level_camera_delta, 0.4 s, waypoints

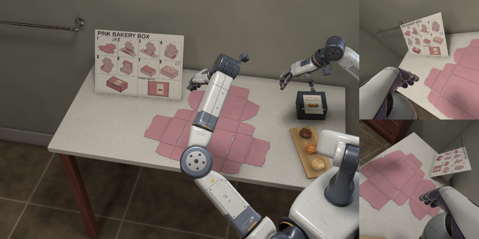R 396 1269 1376, 0 100 0, -97 0 23, 96, tips 15 -12 123, 21 106 124, 4 106 125, -13 107 122, -28 104 102. L 43 1161 1245, 0 100 0, 63 0 -77, 96, tips 15 12 123, 21 -106 124, 4 -106 125, -13 -107 122, -28 -104 102. Camera 1540, -4 72 69, 100 5 0

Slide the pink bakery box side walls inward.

R498500500500500500500 L522500518500505500500
